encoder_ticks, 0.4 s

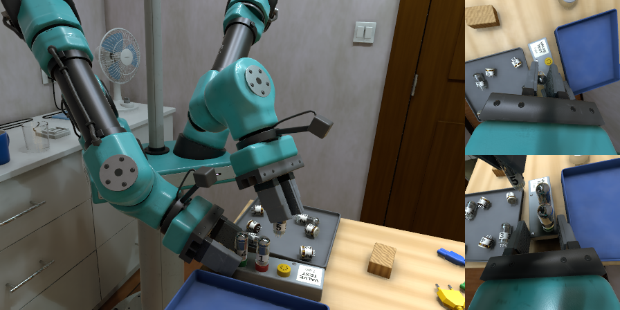R joints 1 48 89 96 29 -139, 745 -88 923, 64 65 -41, 72 -70 0, 49. L joints -27 53 84 -64 44 -93, 778 -27 1002, 52 16 -84, 29 -96 -1, 18. Camera 1161 -317 1253, -84 43 -34, 45 89 4
2060,2593,3063,3135,2379,465,49,1740,2648,3009,1320,2552,986,18

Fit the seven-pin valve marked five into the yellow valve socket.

2060,2593,3062,3135,2378,464,39,1741,2654,2998,1323,2553,982,0
